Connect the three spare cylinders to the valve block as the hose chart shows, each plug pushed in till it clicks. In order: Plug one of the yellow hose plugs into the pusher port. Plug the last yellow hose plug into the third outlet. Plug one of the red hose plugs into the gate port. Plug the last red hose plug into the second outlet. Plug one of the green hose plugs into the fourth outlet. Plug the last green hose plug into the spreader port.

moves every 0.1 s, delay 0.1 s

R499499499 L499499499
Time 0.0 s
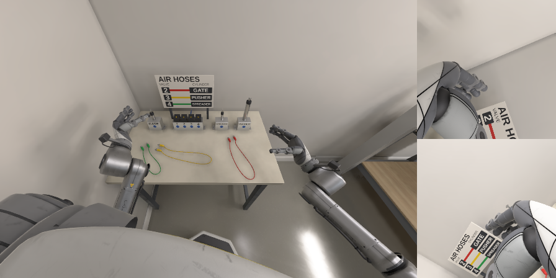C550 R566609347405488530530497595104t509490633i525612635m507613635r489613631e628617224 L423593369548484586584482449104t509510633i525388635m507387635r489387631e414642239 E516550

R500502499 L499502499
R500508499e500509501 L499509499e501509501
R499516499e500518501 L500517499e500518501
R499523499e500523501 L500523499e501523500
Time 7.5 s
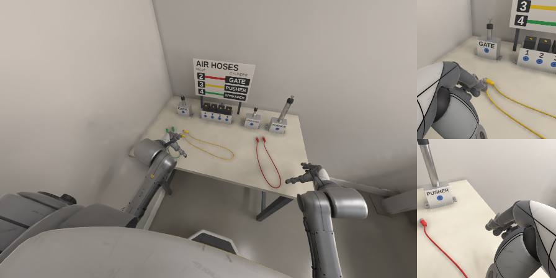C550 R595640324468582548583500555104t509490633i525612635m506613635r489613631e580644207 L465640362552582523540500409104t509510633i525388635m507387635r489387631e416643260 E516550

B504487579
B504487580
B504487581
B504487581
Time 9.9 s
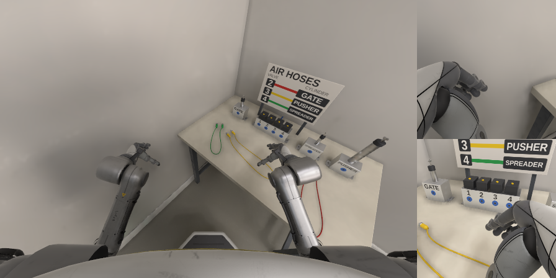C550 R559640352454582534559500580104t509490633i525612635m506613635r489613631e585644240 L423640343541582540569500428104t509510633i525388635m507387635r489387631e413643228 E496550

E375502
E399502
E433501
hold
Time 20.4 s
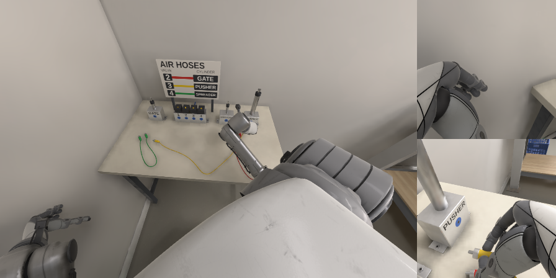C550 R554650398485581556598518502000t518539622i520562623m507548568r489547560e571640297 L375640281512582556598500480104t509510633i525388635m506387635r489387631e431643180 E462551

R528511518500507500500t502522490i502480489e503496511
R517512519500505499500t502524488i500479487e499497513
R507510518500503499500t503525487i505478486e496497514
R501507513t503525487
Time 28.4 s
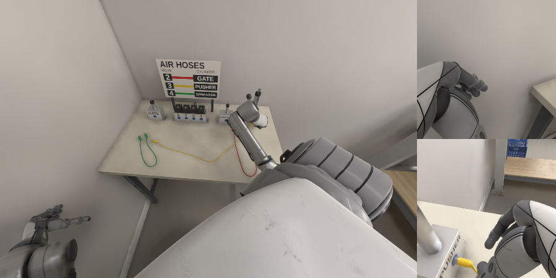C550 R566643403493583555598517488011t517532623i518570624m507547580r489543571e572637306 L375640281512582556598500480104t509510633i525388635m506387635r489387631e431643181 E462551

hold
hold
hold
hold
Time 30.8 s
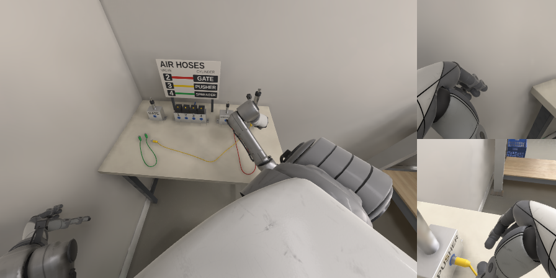C551 R566643402493584554598517488011t517532623i518570624m507547580r489543571e572637306 L375640281512582556598500480104t509510633i525388635m506387635r489387631e431643180 E462551

R484499497500497500500
R469500495501493499500
R457501493501490499500e489504499
R452501492500488499500e488503500
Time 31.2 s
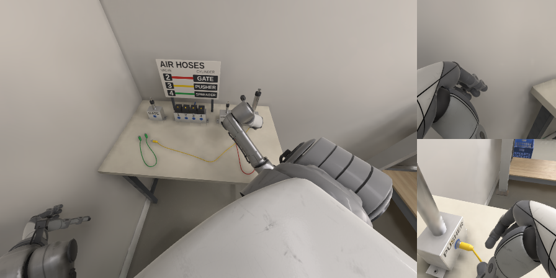C551 R559643401490584554598516493012t516531623i518571624m507547580r489543571e569638306 L375640281512582556598500480104t509510633i525388635m506387635r489387631e431643180 E462551

R451502492500487499500e487503500
R451502492501486499500e488503499
R451501492501485499500e489503500
R452501493501484499500e490502501
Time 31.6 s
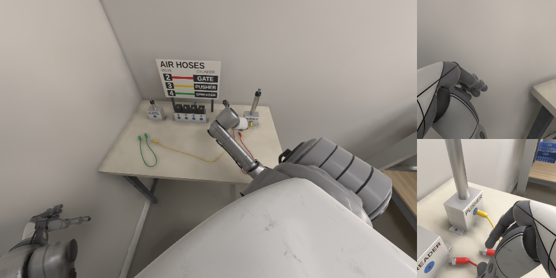C551 R534644398481583552598513514012t516531623i518571624m507547580r489543571e564640305 L375640281512582556598500480104t509510633i525388635m506387635r489387631e431643180 E462551

R452502493501483499500e491502502
R452502493501482499500e492501502
R452501493502482499500e492500503
R452501493502482499500e492500505
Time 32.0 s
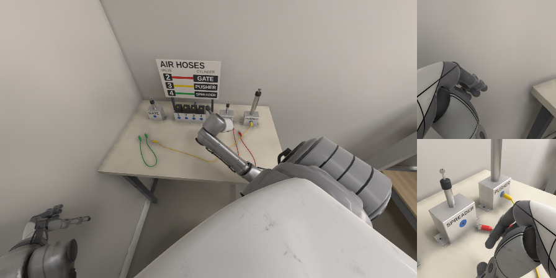C551 R515645395472583548593511536012t516531623i518571624m507547580r489543571e560640306 L375640281512582556598500480104t509510633i525388635m506387635r489387631e431643180 E462551

R452502493502482499500e491500506
R452502494501481500500e491499507
R452502494501481500500e491498508
R453501493502482500500e490498509
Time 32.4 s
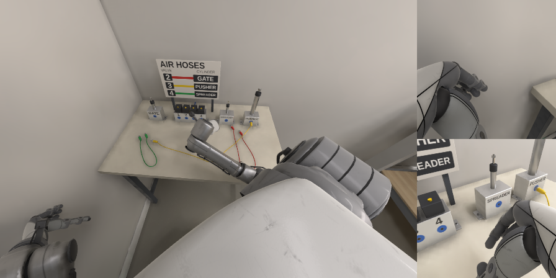C551 R491646392461583540578507562012t516531623i518571624m507547580r489543571e556640309 L376640281512582556598500480104t509510633i525388635m506387635r489387631e431643180 E462551

R453501493502482500500e489498510
R452501494502482500500e487497511
R451502494502482500500e486496512
R451501494502483501500e484495512
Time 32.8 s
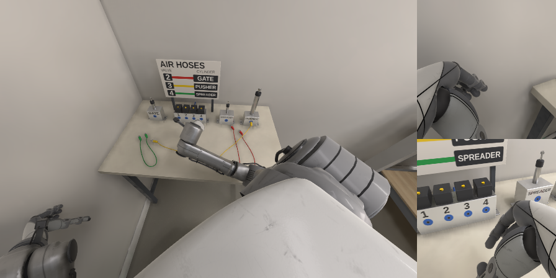C551 R470647389453583531559504580012t516531623i518571624m507547580r489543571e550639313 L376640281512582556598500480104t509510633i525388635m507387635r489387631e431643180 E462551

R452502494502484501500e483495512
R452504494502485501500e481495512
R452506493502485501500e479495511
R453509494501486501500e478495509
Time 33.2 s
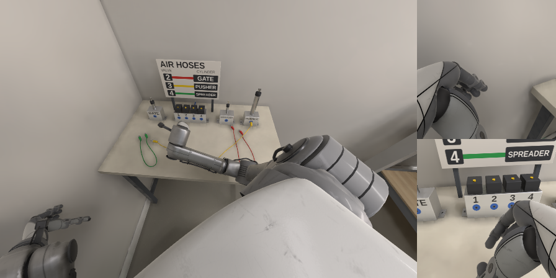C551 R448649386447582521539501592012t516531623i518571624m507547580r489543571e543637318 L376640281512582556598500480104t509510633i525388635m506387635r489387631e432643180 E462551

R455513495501488501500e478495508
R463515495501491501500
R473514496501493501500
R483510498
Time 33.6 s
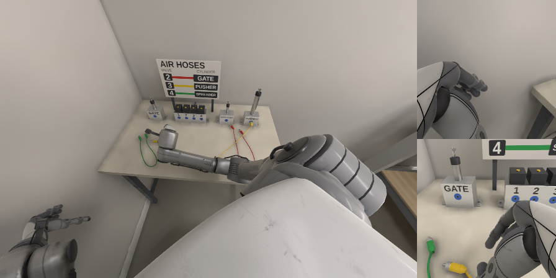C551 R430655383444582514524500597012t516531623i518571624m507547580r489543571e534635321 L376640281512582556598500480104t509510633i525388635m506387635r489387631e432643180 E462551

R491507498
R497503499
R500500500
hold
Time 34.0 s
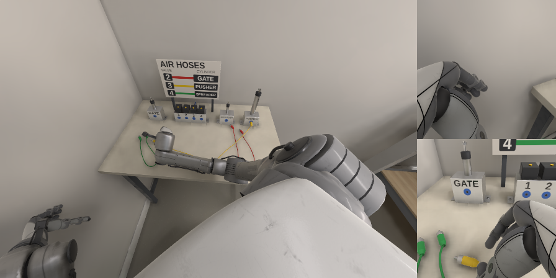C551 R426658382443581513522500598012t516531623i518571624m507547580r489543571e530635321 L376640281512582556598500480104t509510633i525388635m506387635r489387631e432643180 E462551

hold
hold
hold
R502499500
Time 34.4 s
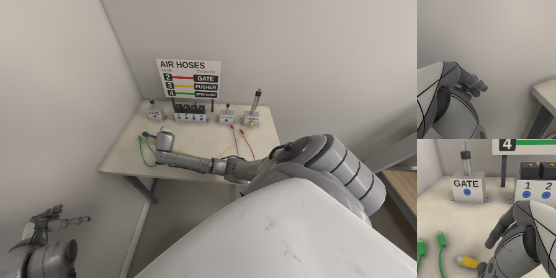C551 R426658382443581513522500598012t516531623i518571624m507547580r489543571e530635321 L376640281512582556598500480104t509510633i525388635m506387635r489387631e432643180 E462551

hold
hold
hold
hold
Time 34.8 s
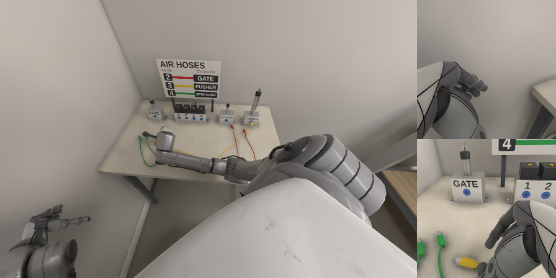C551 R426658383443581513522500598012t516531623i518571624m507547580r489543571e530635321 L376640281512582556598500480104t509510633i525388635m506387635r489387631e432643180 E462551

hold
hold
hold
hold
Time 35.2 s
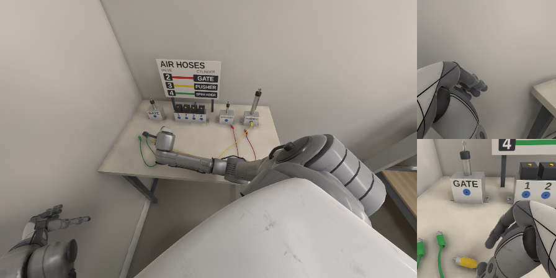C551 R426658383443581513522500598012t516531623i518571624m507547580r489543571e530635321 L376640281512582556598500480104t509510633i525388635m506387635r489387631e432643180 E462551

hold
hold
hold
hold
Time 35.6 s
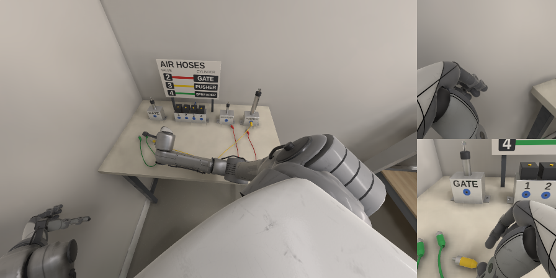C551 R426658383443581513522500598012t516531623i518571624m507547580r489543571e530635321 L376640281512582556598500480104t509510633i525388635m506387635r489387631e432643180 E462551

hold
hold
R497501501
R492503502500499500500
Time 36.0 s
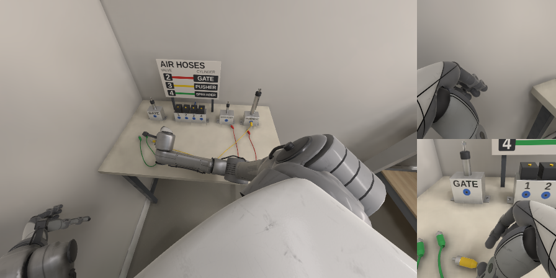C551 R426658383443581513522500598012t516531623i518571624m507547580r489543571e530635321 L376640281512582556598500480104t509510633i525388635m507387635r489387631e432643180 E462551

R487505503
R484507503500499500500
R486510503500499500500
R489511502
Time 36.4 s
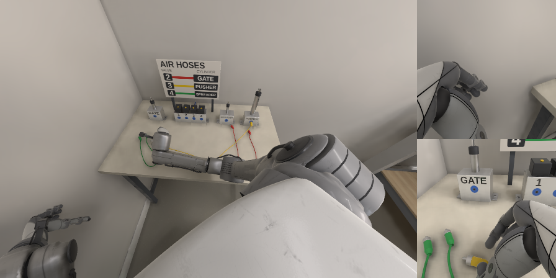C551 R419661384443581512520500598012t516531623i518571624m507547580r489543571e525634321 L376640281512582556598500480104t509510633i525388635m506387635r489387631e432643180 E462551

R495511501500499500500e496497503
R499509500
R501506500
R501503499
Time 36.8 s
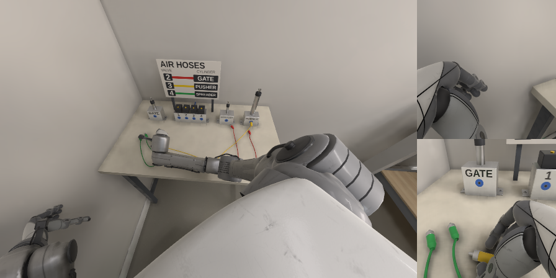C551 R417666385443582511519500598012t516531623i518571624m507547580r489543571e523633322 L376640281512582556598500480104t509510633i525388635m506387635r489387631e432643180 E462551

R501502499
hold
R501501500t500499500
hold
Rt500501500i500498500
R501502500t501504500i501495500
hold
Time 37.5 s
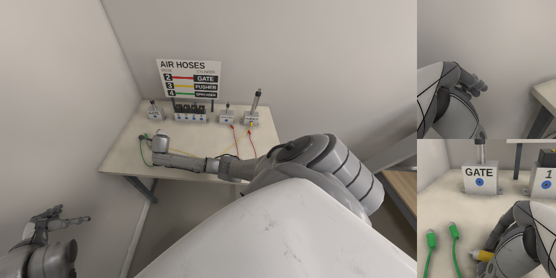C550 R417666385443581511519500598012t517531622i518570623m507547580r489543571e523633322 L376640281512582556598500480104t509510633i525388635m506387635r489387631e432643180 E462551

Rt500504501i500496501
Rt500503501i500496501
Rt500503501i500496501
Rt501504500i501495500
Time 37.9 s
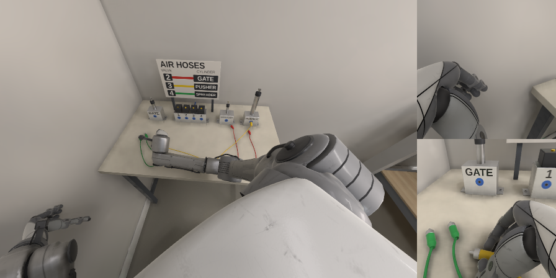C550 R417666385443581511519500598004t517536622i519565624m507547580r489543571e523633322 L376640281512582556598500480104t509510633i525388635m507387635r489387631e432643180 E462551

Rt500504499i500495498
Rt501514495i502487493m500500497r500501498
Rt502522490i504479486r500500497
Rt503525489i505477486m500500496r500500497
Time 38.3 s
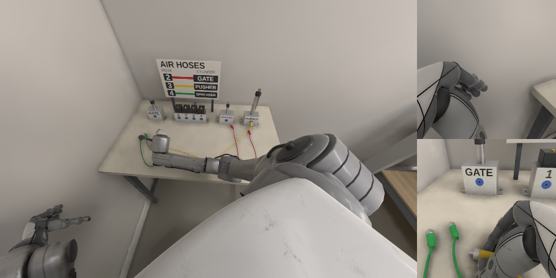C550 R417667385443581511519500598001t518537622i519562623m507547579r489544571e523633322 L376640281512582556598500480104t509510633i525388635m507387635r489387631e432643180 E462551

Rt503524489i505477486m500500497r500500497
Rt502524490m500500497r500500497
Rt502524490m500500497r500500497
R501496499t502524490m500500497r500501497
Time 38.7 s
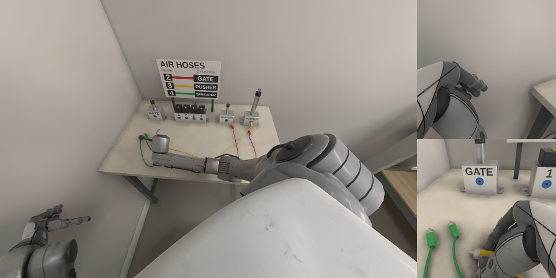C550 R417667385443581511519500598000t518539621i519562623m507547575r489544566e523633322 L376640281512582556598500480104t509510633i525388635m506387635r489387631e432643180 E462551

R501490499t502524490m500500497r500501497
R501481500499502500500t502522491i504479488m500500497r500501497
R503474500498506500500t501516494i503484492m500500497r500501497
R509470502497511501500t501511496i502488494m500500497e491497501
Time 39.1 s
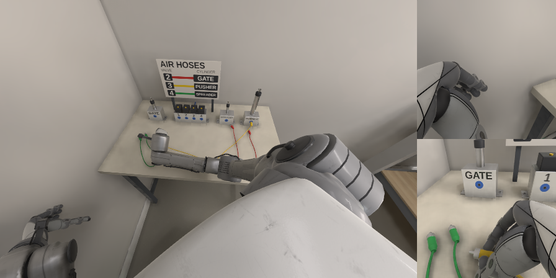C551 R417663385443582511521501598000t518539622i519562623m507547571r489545563e523633322 L376640281512582556598500480104t509510633i525388635m507387635r489387631e432643180 E462551

R515471504495515501500t501514495i502485492m500501498r500501498e494494507
R522477507494517501500t501516493i503483490r500501499e499493511
R526485509494518502500t502519492i504481489e500497506
R527492509495518502500t502522490i504479487
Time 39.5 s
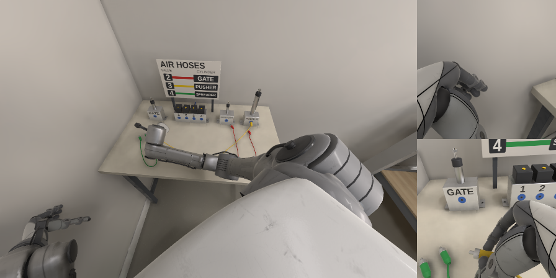C550 R423652387445581517540508591000t518539622i519562623m507548568r489546560e521631324 L376640281512582556598500480104t509510633i525388635m506387635r489387631e432643180 E462551

R527496509495518502500t502524489i503477485
R526498508495518502500t502524489i504477485e500499501
R525500508495518503500t502523489e504497507
R525501508495518503500t502523489e502498504
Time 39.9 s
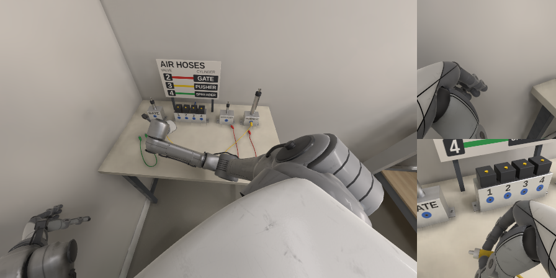C551 R434649391447581525562517577000t518539622i520562623m507548568r489546560e521632323 L376640281512582556598500480104t509510633i525388635m507387635r489387631e432643180 E462551

R525501508495517503500t502523489
R524500508496517504500t502523490
R524500507496518504500t502523490
R524500507496518504500t502523490
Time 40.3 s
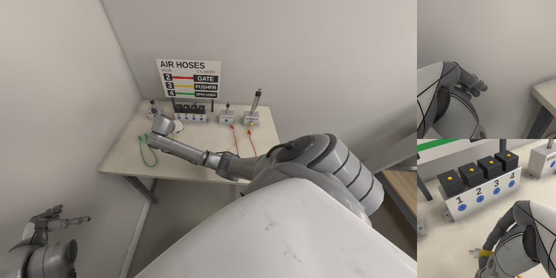C551 R445650395449580533578526558000t518539621i519562623m507548568r489546560e522632323 L376640281512582556598500480104t509510633i525388635m507387635r489387631e432643180 E462551

R524500508497518505500t502523489
R524501508497518505500t502523489
R525501508497518505500t502523489e499500499
R525501509498517505500t502523490
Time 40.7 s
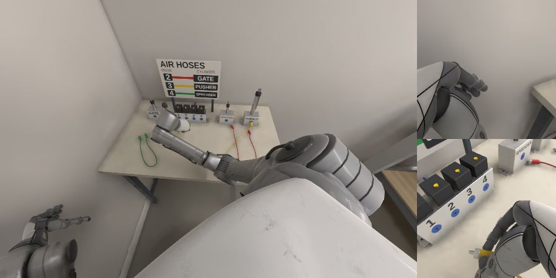C551 R455650399453578542588535533000t518539621i519562623m507548568r489546560e520633320 L376640281512582556598500480104t509510633i525388635m506387635r489387631e432643180 E462551

R525502511499517505500t502523490
R525503513499518505500t502523490e493501496
R525505515499518505500t502523490
R521508518499516505500t502523489
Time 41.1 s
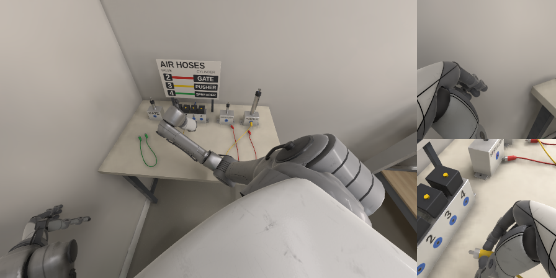C551 R465651403458576550590542512000t518539621i519562623m507548568r489546560e520634319 L376640281512582556598500480104t509510633i525388635m506387635r489387631e432643180 E462551

R517510521500514505500t502523489
R511511521500511504500t502523490
R506510518500507502500t502523490
R502507512501504501500t502523490
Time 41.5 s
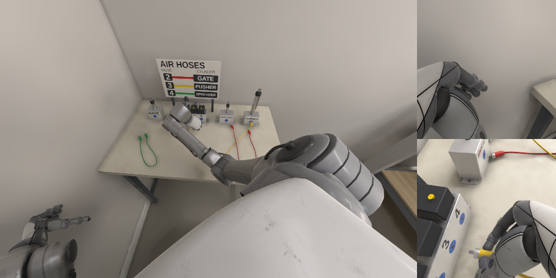C551 R473656413465574558586549490000t518539621i519562623m507548568r489546560e518632321 L376640281512582556598500480104t509510633i525388635m507387635r489387631e432643180 E462551

R502504507t503523489
R501500503t502521491i504479488
Rt502516494i503484491m500501499r500501500
Rt501510497i502489495r500501499
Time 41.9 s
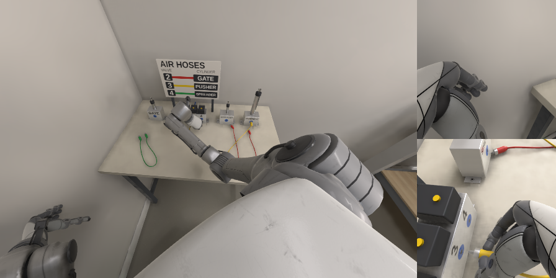C551 R474658417467573560586550487000t518539621i519562623m507548568r489546560e517631323 L376640281512582556598500480104t509510633i525388635m506387635r489387631e432643180 E462551

Rt501510497
Rt501510497r499500500
Rt501511496
hold
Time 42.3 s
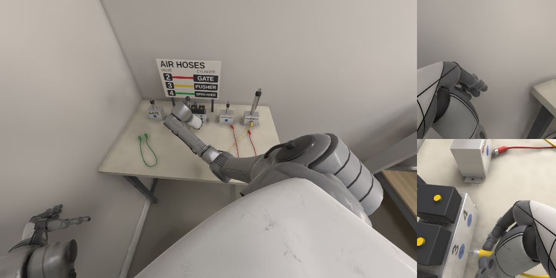C551 R474658417467573560586550487002t518538622i520562624m507549567r489547559e517631323 L376640281512582556598500480104t509510633i525388635m506387635r489387631e432643180 E462551

R500499499
hold
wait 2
R501500502497500500500
R501500505495501500500
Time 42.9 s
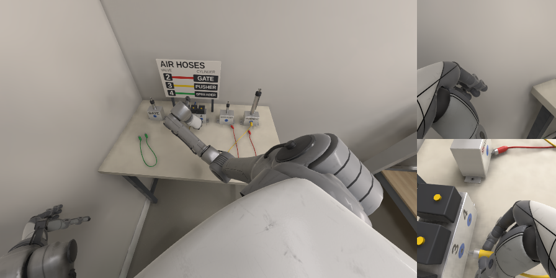C551 R474658417467573560586550487001t518538622i520562624m507549567r488547559e517631323 L376640281512582556598500480104t509510633i525388635m507387635r489387631e432643180 E462551

R501499505
R501499504
R501499503
R501499503
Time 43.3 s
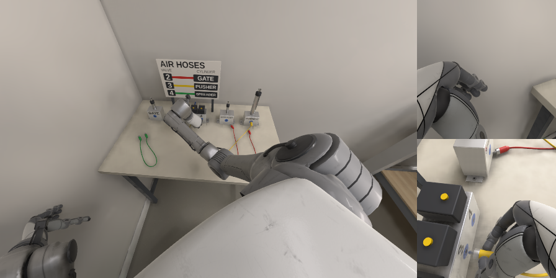C551 R474658419467575557586549484001t518538622i520562624m507549567r488547559e515629325 L376640281512582556598500480104t509510633i525388635m507387635r489387631e432643180 E462551

R501499503
R501499504
R501499505t501512496i501488494m500499501
R501500505t502514494i502485492
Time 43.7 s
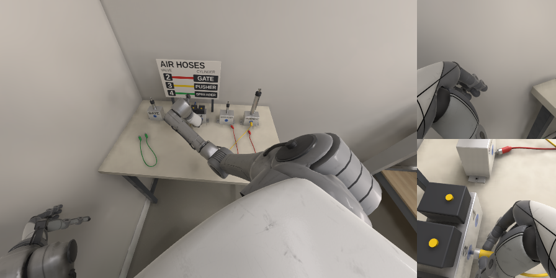C551 R474658421467575557586549484001t518539622i520562624m507549567r488547559e515628327 L376640281512582556598500480104t509510633i525388635m506387635r489387631e432643180 E462551

R502500507t502517493i503483490
R502499508500500501500t502519492i504481489
R502499509t503522491i504479487
R501499510t503524490i502477486
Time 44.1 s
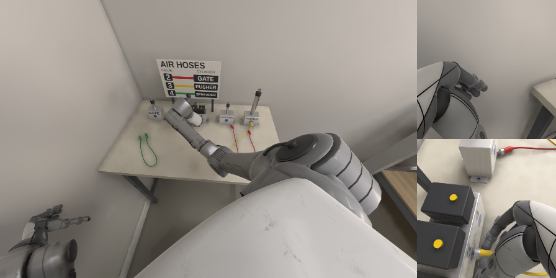C550 R474658423467576557585549484000t518539621i522562623m507548568r488547559e515627328 L376640281512582556598500480104t509510633i525388635m506387635r489387631e432643181 E462551

R502499508t502524490i504477486
Rt502524490
Rt502524490
Rt503524490
R502499507t502524490
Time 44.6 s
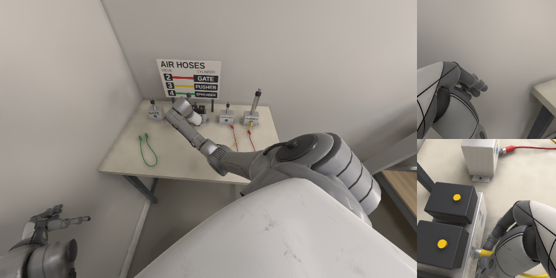C550 R474658424467575556585550484000t518539621i519562623m507548568r488547559e514627329 L376640282512582556598500480104t509510633i525388635m506387635r489387631e432643181 E462551

R502499504t502524490
R501499502t502524490
R501499500t502524490
R501499498t502524490e502499502
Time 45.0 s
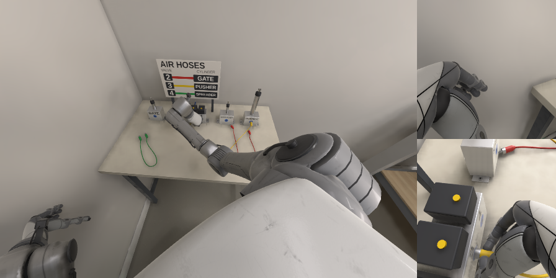C550 R474658423467575557585550484000t518539621i519562623m507548568r488547559e514627328 L376640281512582556598500480104t509510633i525388635m506387635r489387631e432643181 E462551

Rt502524490
Rt502522491i504479488
Rt502516493i503484491m500501499
Rt501511496i502489495
Rt501508497i502492496
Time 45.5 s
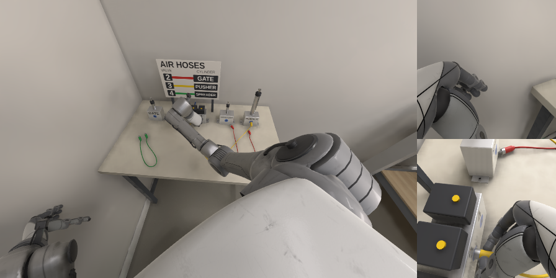C551 R474658423467575557585550484002t518538621i519562623m507549567r488547559e515627328 L376640281512582556598500480104t509510633i525388635m506387635r489387631e432643180 E462551

Rt500503499i500497499m500499500
Rt500501500i499500500m500499501
Rt500499500
Ri500500499
Ri500500499
Rt500498500i500503500
Rt499495500i499506500m500499504r500498503
Rt499494500i499507500m500499507r501499505
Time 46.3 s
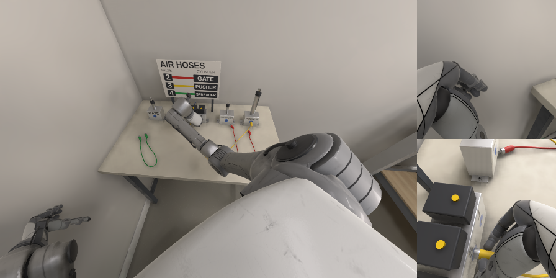C551 R474658422467575557585550484006t517535622i519565624m507548568r488547560e515627328 L376640281512582556598500480104t509510633i525388635m507387635r489387631e432643180 E462551

Rt499497500i499504500m500498508r501499505
Ri500501500m500500507r501499506
R501496499t500501500i500499500m500500505r500499505
R501492498r500499505
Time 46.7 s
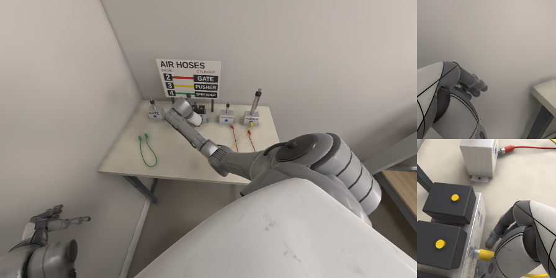C551 R474658422467575557585550484012t516531622i518570623m507547577r489545567e515627328 L376640281512582556598500480104t509510633i525388635m506387635r489387631e432643180 E462551

R500486495m500500502r500499504
R500482492
R499479487
R499480481
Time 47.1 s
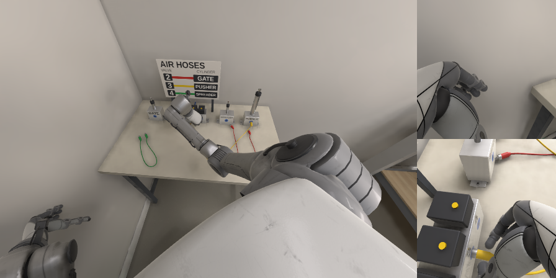C551 R474652420466575557585550484011t517532622i518570624m507547580r489544571e515627327 L376640281512582556598500480104t509510633i525388635m506387635r489387631e432643180 E462551

R498482477
R498485477
R499489482
R500493488
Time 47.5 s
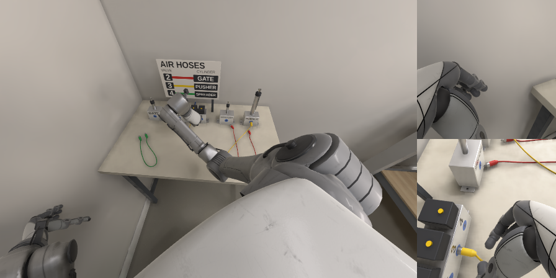C551 R473645412466575557585550484011t517532622i518570624m507547580r489544572e514630323 L376640281512582556598500480104t509510633i525388635m507387635r489387631e432643180 E462551

hold
R500499498
hold
hold
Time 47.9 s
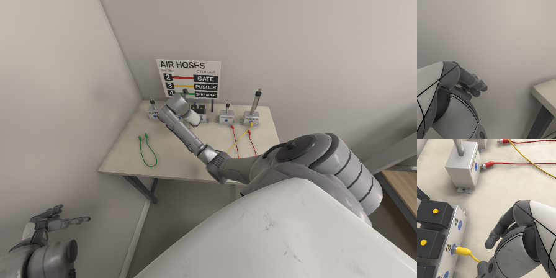C551 R473644409467575557585550484011t517532622i518570624m507547580r489544572e513630322 L376640281512582556598500480104t509510633i525388635m506387635r489387631e432643180 E462551

hold
R503499500501497500500
R507500502502490499500
R512501502505481498500e532510499
R516500498508471496500
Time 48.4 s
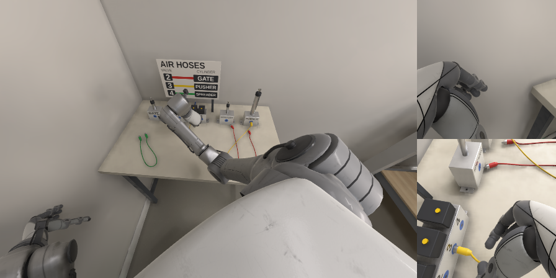C551 R474644409464575555587549490011t517532622i518570624m507547580r489544572e516631322 L376640281512582556598500480104t509510633i525388635m506387635r489387631e432643180 E462551

R518499490511461493500
R516497478513454491500
R513495464514449488500e575511477
R509494450515447487500e575505474
